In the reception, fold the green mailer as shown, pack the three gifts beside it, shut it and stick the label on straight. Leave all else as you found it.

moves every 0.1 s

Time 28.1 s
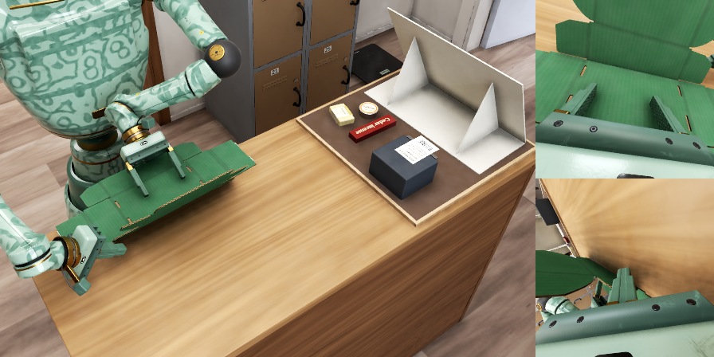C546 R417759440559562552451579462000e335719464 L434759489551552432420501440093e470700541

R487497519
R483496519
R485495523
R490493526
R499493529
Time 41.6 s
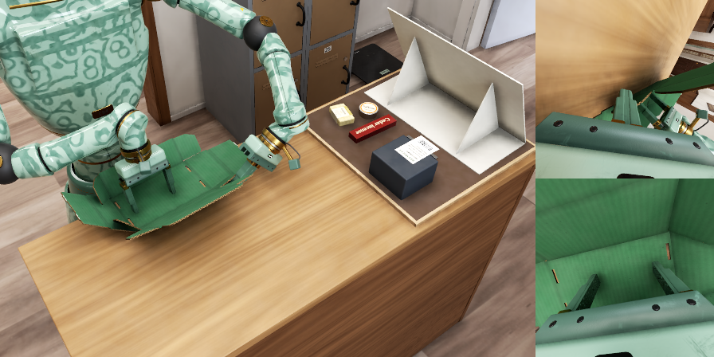C546 R428762478516596478422499438092e351722471 L476757488435561455452421462000e493707582

L486495521
L481493516
L476491509
L472492502
L471494495
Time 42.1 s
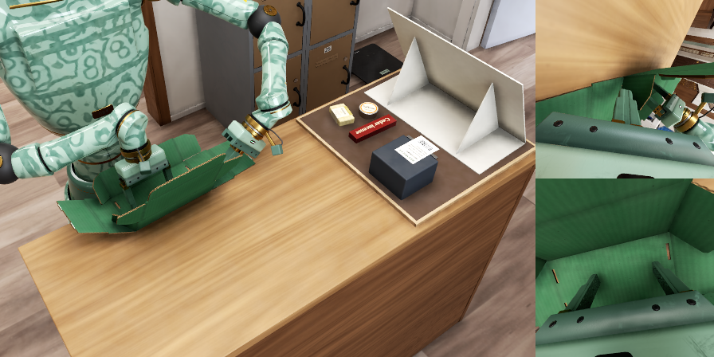C546 R428762478516596478422499438092e351723471 L464753496435562455452421462000e495705592

L475496491
L481498490
L489500493
L498500498
L509500506
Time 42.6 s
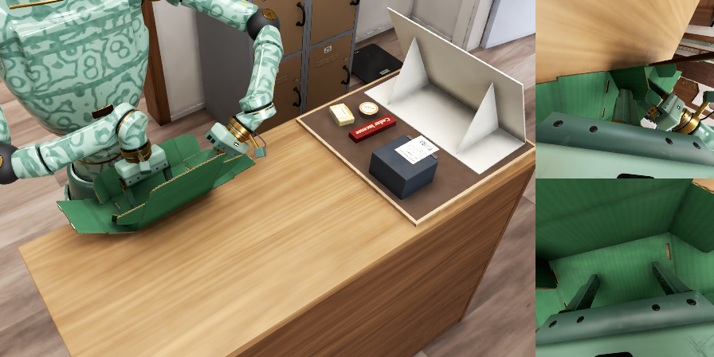C546 R428762478516596478422499438092e351722471 L456752493435561455452421462000e494706589

L520500514
L533501525
L539501535
L526502543499497499500
L505505547497495497500
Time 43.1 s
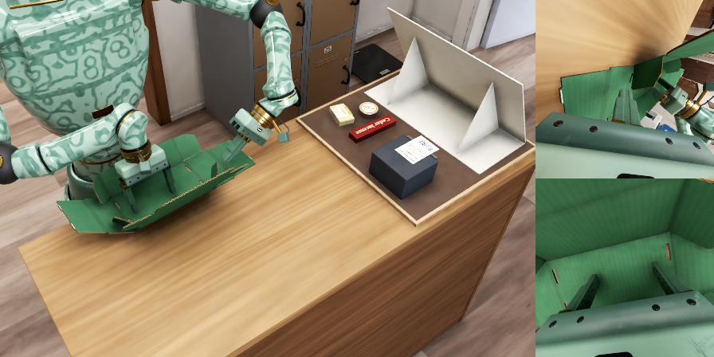C546 R428762478516596479422499438092e351722471 L470752508436561453452421462000e496703604

L480507547495493496500
L463508546495492496500
L455507545495491496500
L456507540495492496500
L462505520495494498500
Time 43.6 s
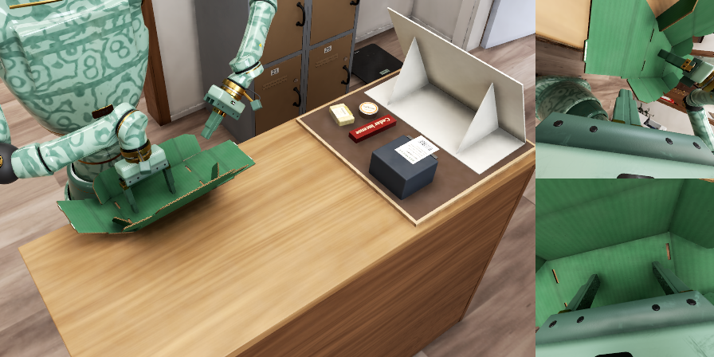C546 R428762478516596478422499438092e351723471 L453757533450562439451422461000e492692631

L469503499497497500500
L478502486499499500500
L487502483e503514484
L499500484
L510498485
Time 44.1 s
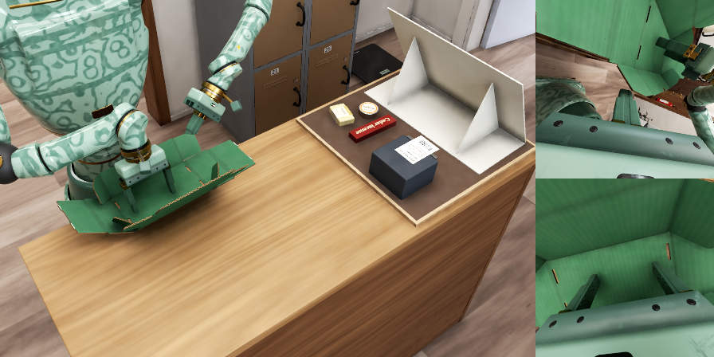C546 R428762478516596478422499438092e351722471 L443758529452560436452421462000e492697627

L517497484
L518496481
L514495477
L509494473
L501494470
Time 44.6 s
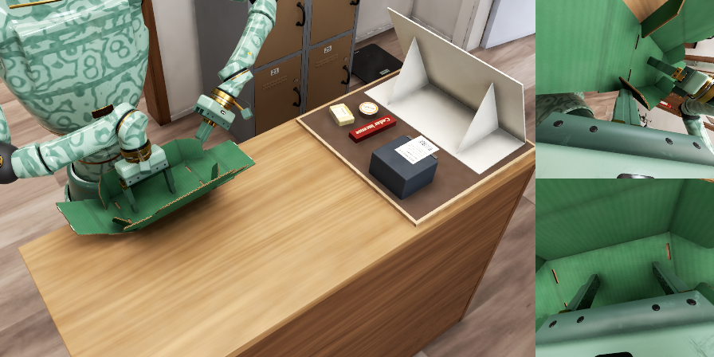C546 R428762478516596478422499438092e351722471 L450755518452560436452421462000e494700620

L494494469
L489496474
L488499482
L492500490
L499500498
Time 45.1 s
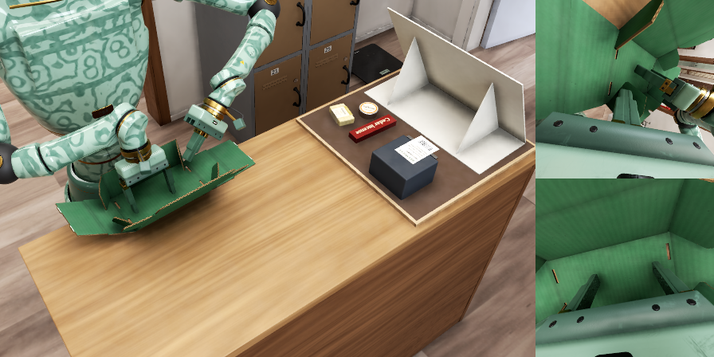C546 R428762478516596478422499438092e351722471 L446753507452560436451421462000e494705609

L511500508
L523501518
L539502530
L544502536500499500500
L522503529498497499500
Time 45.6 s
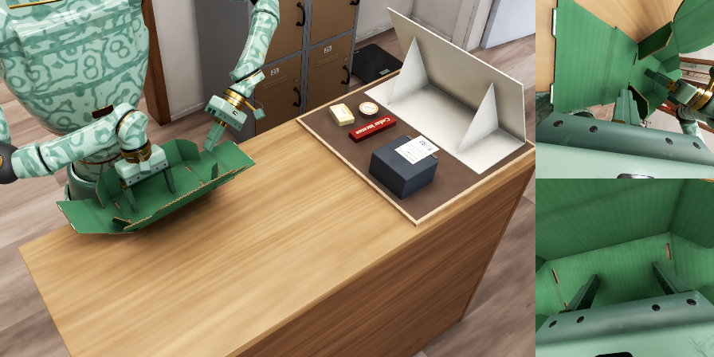C546 R428762478516596478422499438092e351722471 L460754518453560435452421462000e494697622

L495507518497495497500
L483508512496494496500
L482507512496494497500
L481506512496494498500
L479506510496494498500
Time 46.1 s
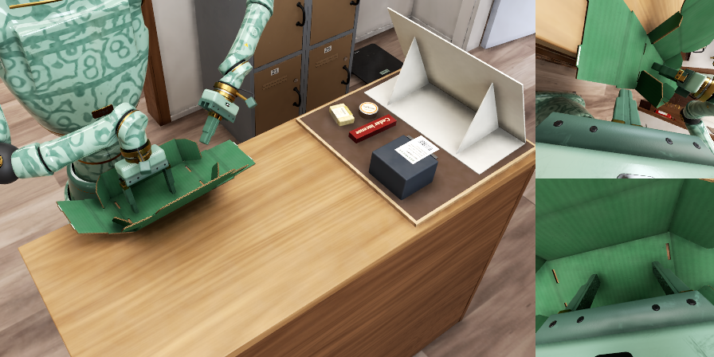C546 R428762478516596478422499438092e351722471 L454758527464558427452421462000e492694630

L478506507496495497500
L484505505497496498500
L494502502
L499500500
hold
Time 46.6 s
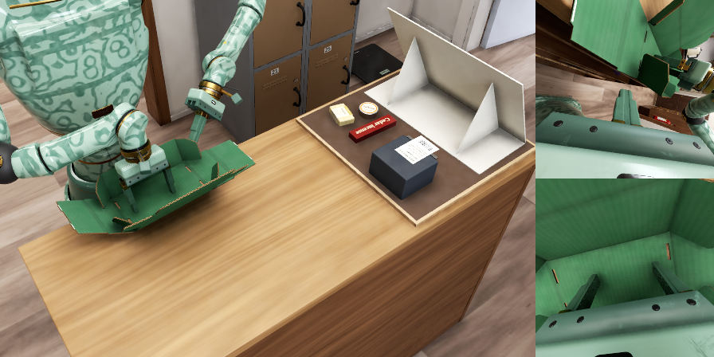C546 R428762478516596478422499438092e351722471 L447759529470555422452421462000e488699634

hold
hold
hold
L500501499
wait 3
L501509496499498499500
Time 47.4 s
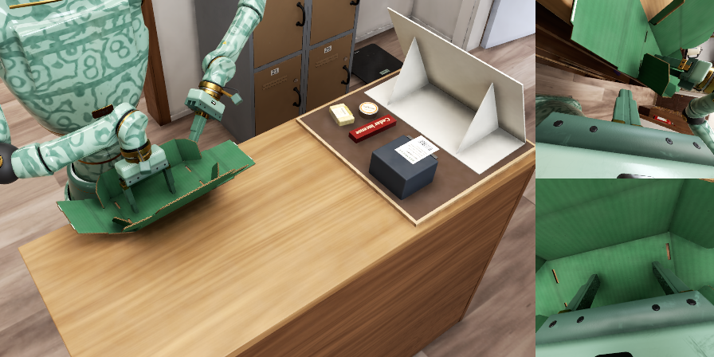C546 R428762478516596478422499438092e351722471 L447760529470555422452421462000e488700634

L502518492498497498500
L504519487498496498500
L507516484498495498500
L508510484498496498500
L509503487498497498500
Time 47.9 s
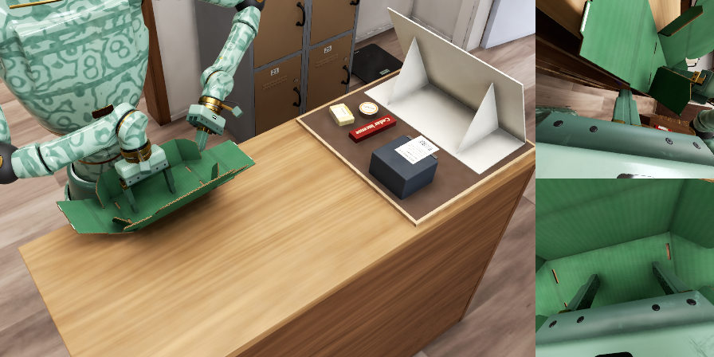C546 R428762478516596478422499438092e351722471 L450768522477553418452421462000e483712632

L507494493498497498500
L504486499
L502479500499498500500
L501475498
L497472494501501500500
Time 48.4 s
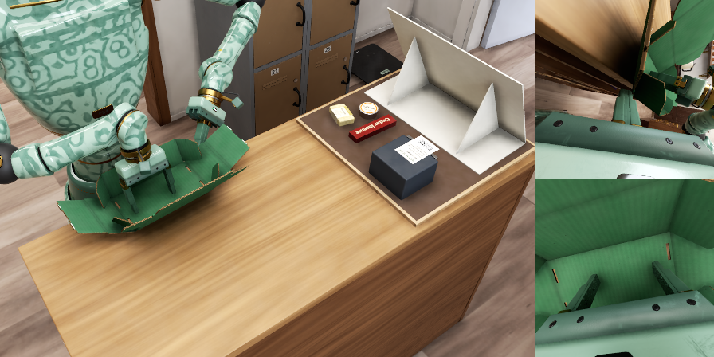C546 R428762478516596478422499438092e351722471 L451758521481552417452421462000e483710634

L492472489502504501500
L486478483503506503500
L481483479504507504500
R498510500502500500500 L481490479504508504500
L484495482503507504500
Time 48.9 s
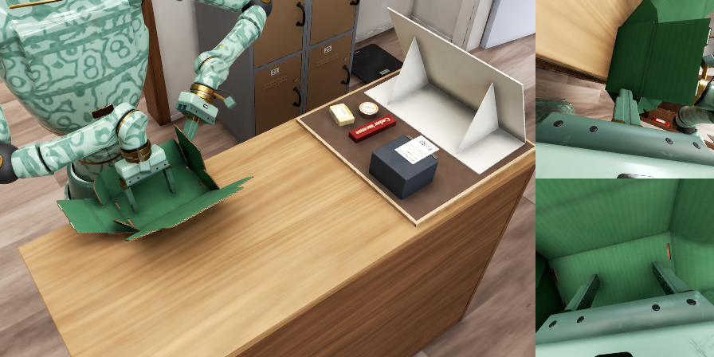C546 R428762478516596478421499438092e351722471 L443750513468557424451422462000e489710623

L490498488
L496498495500502502500
L506497504501503502500
L516497513502505502500
L520496529502506500500
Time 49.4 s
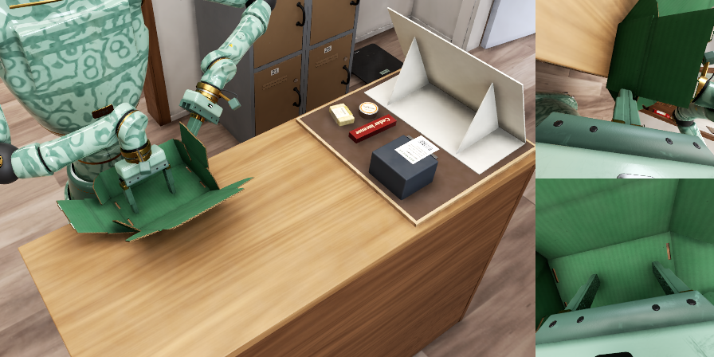C546 R428762478516596478422499438092e351722471 L445749515462558428451421462000e491705621

L518492539501508498510
L510481526499515492506
L502471505497523486503
L500471493497528484500
L501476488497529484514
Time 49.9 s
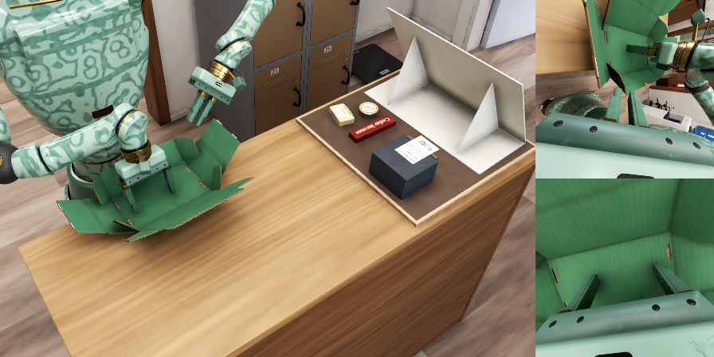C546 R428762478516596478422499438092e351722471 L449736524451566443426434489025e494691627

L505485484497528484500
L509493480497527483516
L511499477497527483500
L512502475497527483518
L512504475497527483500
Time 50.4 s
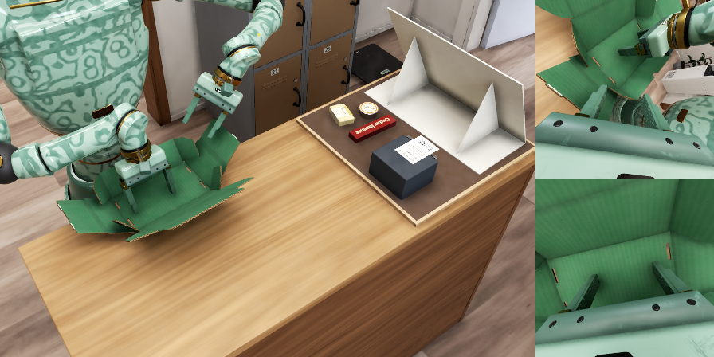C546 R428762478516596478422499438092e351722471 L454734513449579465415461535060e497698605

L512504476497527483518
L513504476497527483500
L513504476497526483531
L511504478497523485500
L509504482498519488500
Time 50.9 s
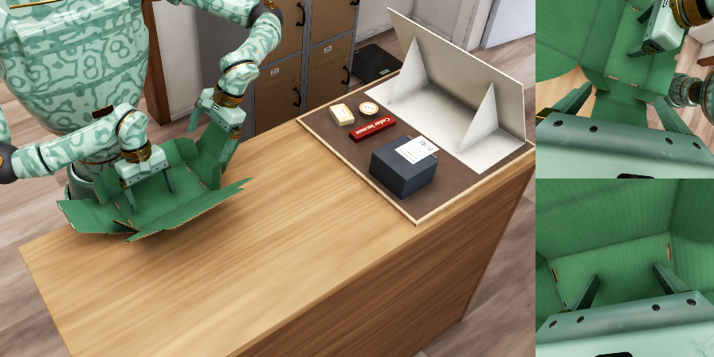C546 R428762478516596478422499438092e351722471 L460736500461591482434486574109e496698582

L506502490499511493500
hold
hold
hold
L500511499
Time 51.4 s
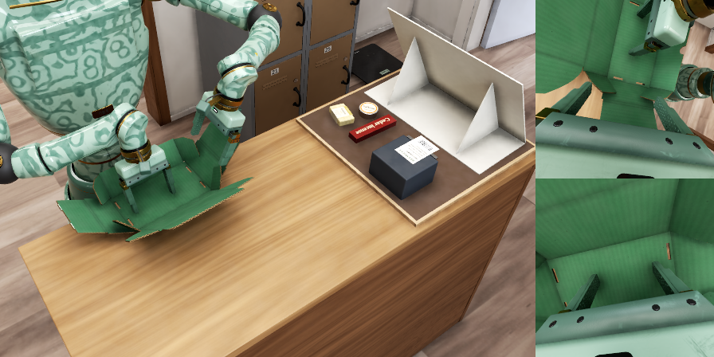C546 R428762478516596478422499438092e351722471 L461736499464592484439490578109e495697578

L500521499501501501500
L499521501502501502500
L498515502502500502500
L498508502502500501500
hold
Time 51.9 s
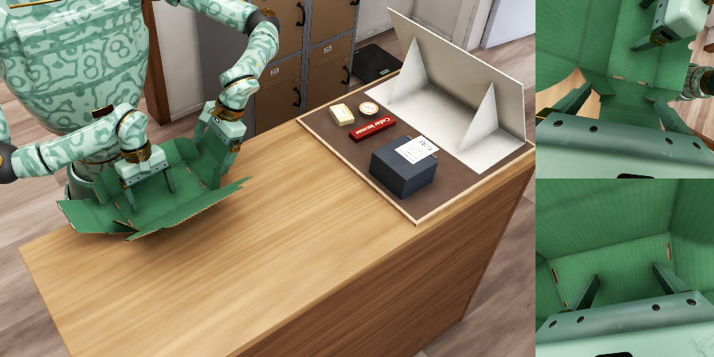C546 R428762478516596478422499438092e351722471 L461743500463592486439487578110e494701579

L494503503500503500500
L489502505499506499500
L486502507499508499500
L485503508500509499500
L486505508499510499500
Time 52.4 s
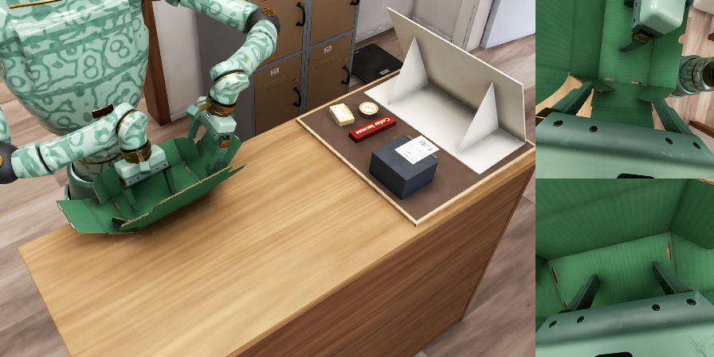C546 R428762478516596478422499438092e351722471 L456742503465593486448493585109e494701580

L487506507498511499500
L491508505497507498500
L494508502496502497500
L495506497498497499500
L495506491501492501487
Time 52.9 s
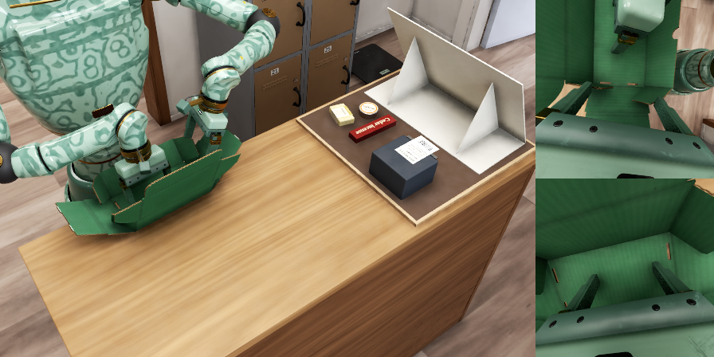C546 R428762478516596478422499438092e351722471 L453743504468593482452500587109e494703582

L494506487501489501500
R499508501 L494507487500489501487
R499499501 L495508492499492500500
R498486500502500500496
R499462499
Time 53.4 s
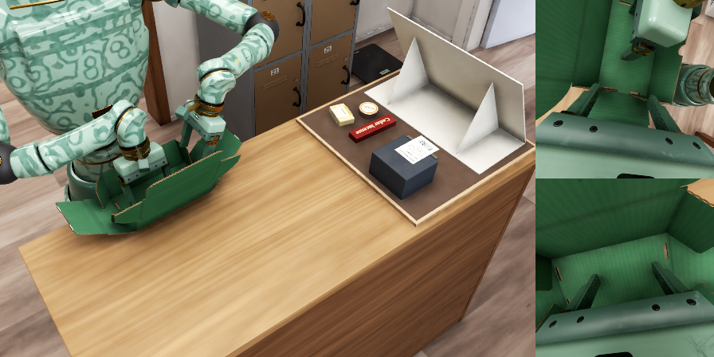C546 R428760478516597479422500438091e351721470 L452743500469593478441500580083e493703580

R498444498501500499485 L499507501501500500500
R490442493504500497500
R478448486507499494477e475476477
R462467477512499489500e446501484
R450487470517499485471e423521495
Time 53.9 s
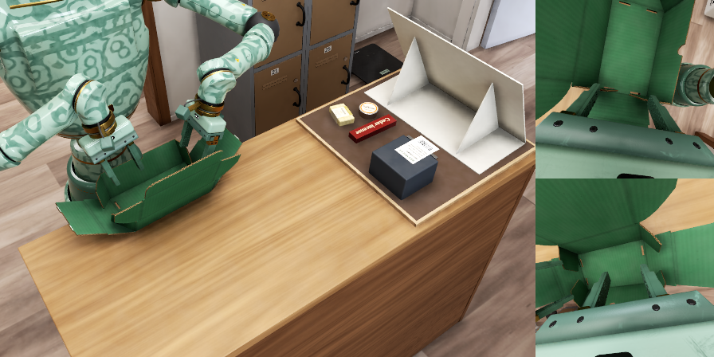C546 R416733471529596493423518439039e341710460 L452743500469592478441499581083e493703580

R444498464518500484500e414526506
R444501462516500484484e419521515
R446504460514499485500e428514521
R448508459513499486500e440509523
R453515460513500485500e455510525
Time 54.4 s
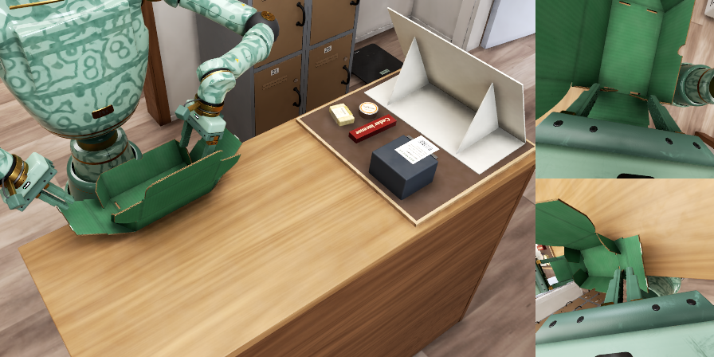C546 R387735450555582519435556448007e301719467 L451743500469592478441499580083e493703580

R461525462513501483492e472516526
R479541469511502482500e494527528
R496553478509504483500e513534527
R504547487506504488500e518529521
R505533493503503492500
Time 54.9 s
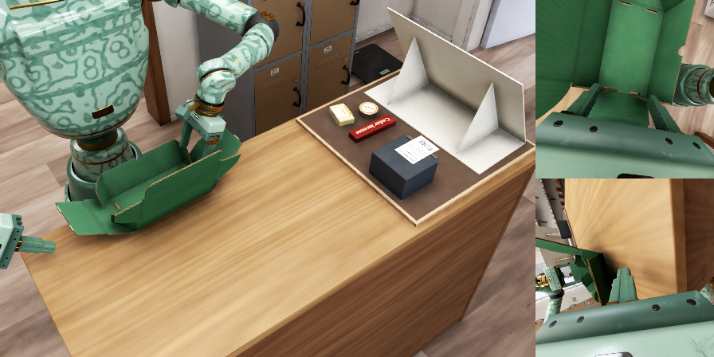C546 R380756437576558529453580463000e298732481 L451743500469592478441499580083e493703580

R504517497501502496500
hold
R501501500
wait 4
R501500500
hold
R501500500
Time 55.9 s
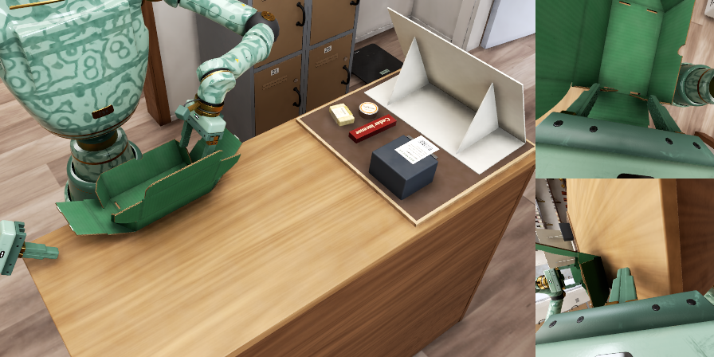C546 R381759437578557528454581464000e300735482 L451743500469592478441499580083e493703580

hold
hold
R509496507
R519492514
R528488520500500501500
R533485524
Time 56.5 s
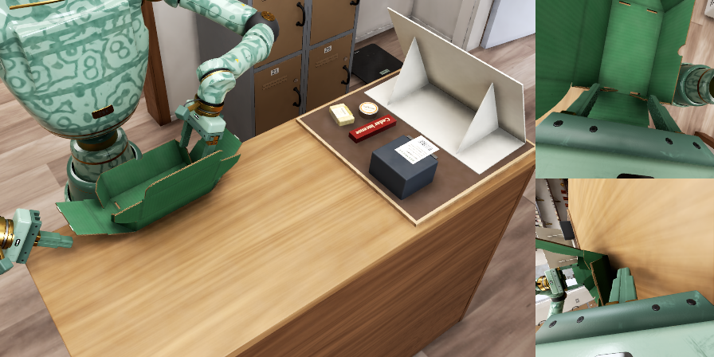C546 R388756442577557528454581463000e302736483 L451743500469592478441499580083e493703580

R531482523499500502500e512504500 L500509500499501499500
R527480520498500502500 L501512500498502498472
R524479517497501502500 L501515502498502497500
R521480515497502502525 L500516502499501497463
R519484515497504500500 L500513502
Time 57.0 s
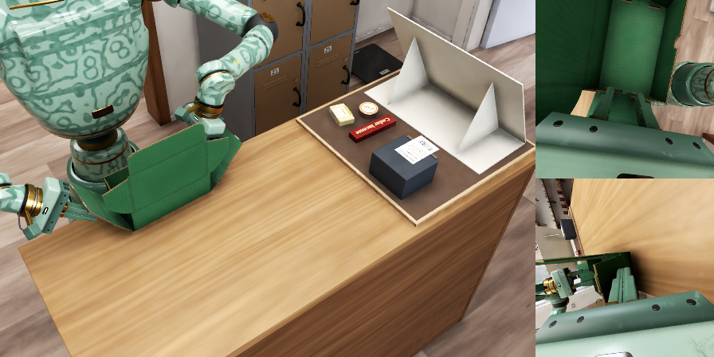C546 R404745454576561523450577461015e308736481 L452746499471592475442504582037e493705581

R517490513496505498500 L500509501500500499500
R510495508497504498500
hold
hold
hold
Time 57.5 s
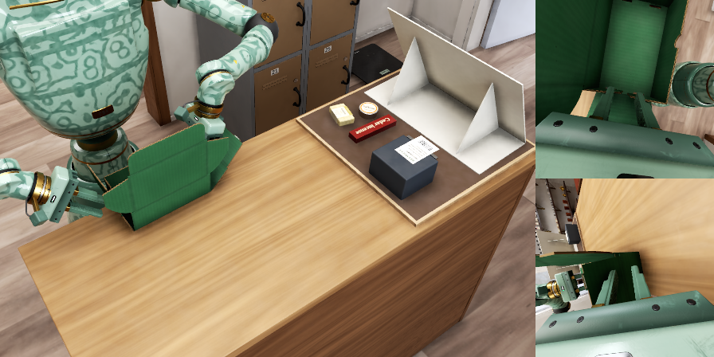C546 R407743457578560517449577460025e309738483 L452746499471592474442505581037e493706581

hold
hold
R507500505498502500509e506507508
R514501511495506499513
R520503516491508500500
R521505516488509502500
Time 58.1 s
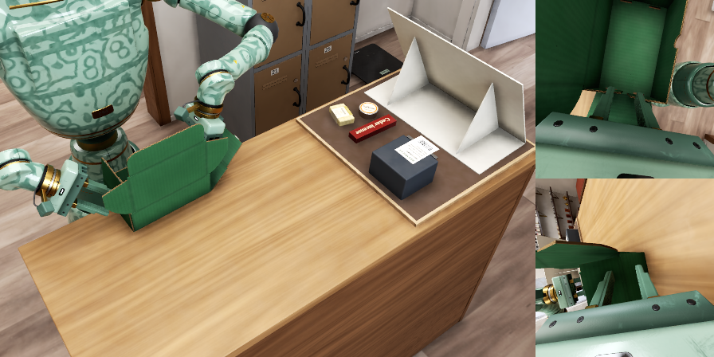C546 R412743461579561507447574458038e313742488 L452746499471592474442505582037e493705581

R517508513485509505500
R513509510483507509500
R509510507481505514500e523506508
R506509504479504518500e527503504 L500509501502500500496
R504510503480502522500e529500500 L500510502504501501500
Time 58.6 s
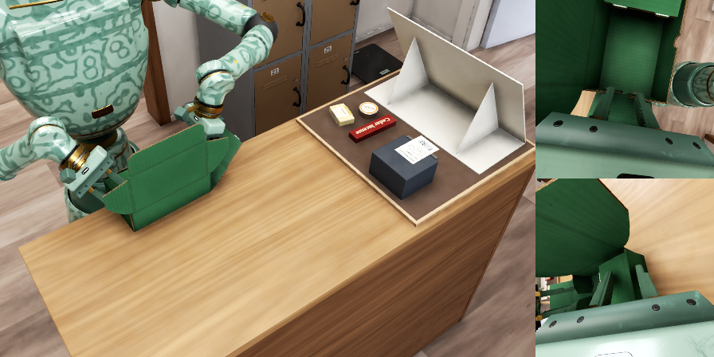C546 R417747465565572475430545445039e323746494 L452746499471592474442505582032e493706581

R503512501482500523495e530498498 L499510502505501503500
R502514500485499521500 L499510502
R501515499487499518492
R501518499492499513500
R501519500497500507500
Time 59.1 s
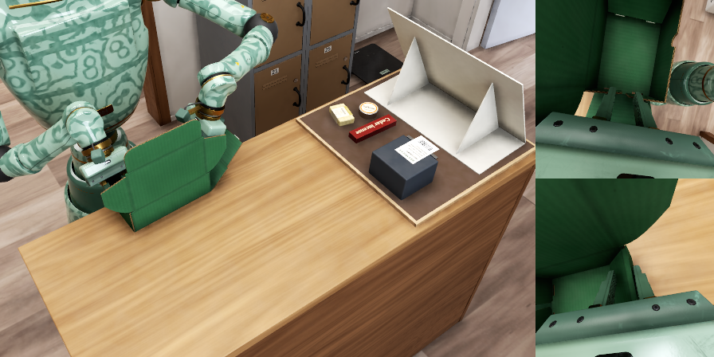C546 R417752465539579453421503439030e334746494 L452746500469592477443501582031e493705581

R500519500499500503500
R500517499500499501494
hold
R499507499502499501490
R498505498
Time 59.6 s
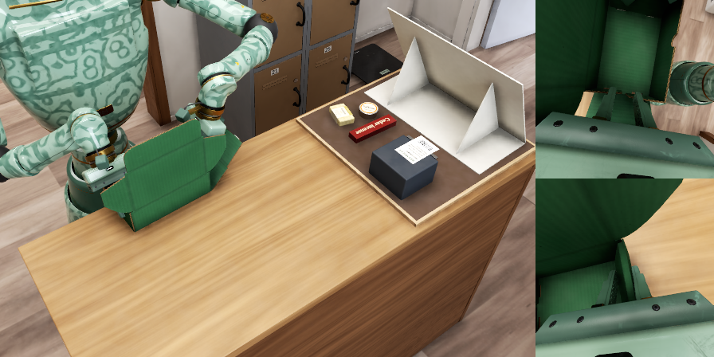C546 R417757464538579452421501438025e332746494 L452746500469592477443501582031e493705581

R498505498501500502490
R497504497500500502490
R496503496500500502490
R496503496
R496503496499500503490
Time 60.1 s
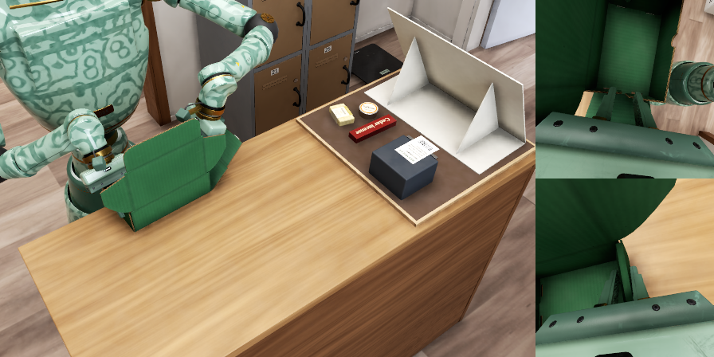C546 R416756464540579454421503438020e331746494 L452746500468592477443501582031e493705581

R496503496499500503490
R497503497499500503491
R497504497500501503492
R498504498500501503493
R499504499500500502495
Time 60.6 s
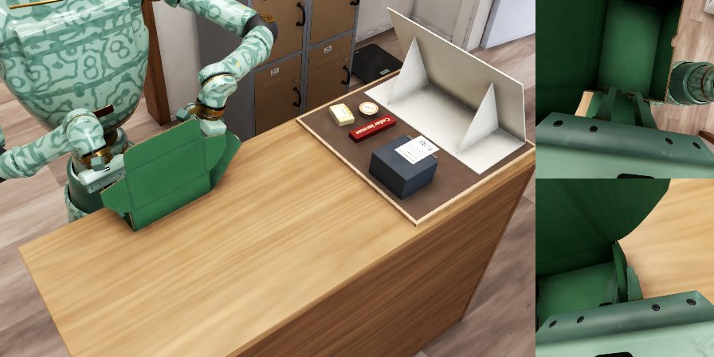C546 R415756463538579453421501439009e331746494 L452746500468592478443501582031e493705581

R499504499500500501495
R500504499501500501495
hold
hold
R500504499501500500507
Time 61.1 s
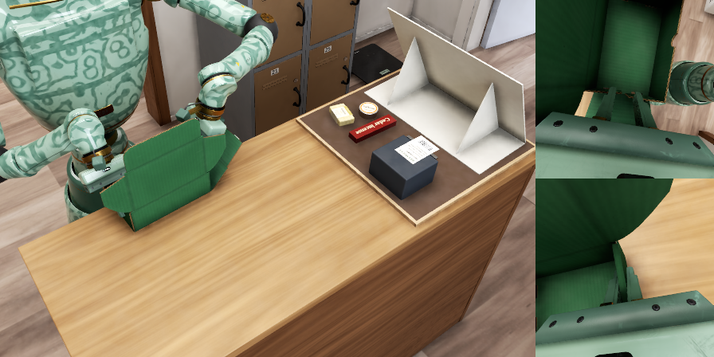C546 R415756463537579452421500438009e331746494 L452746500468592478443501582031e493705581

R500509499
R500514499
R500516499501500500507
R500515499
R500512499
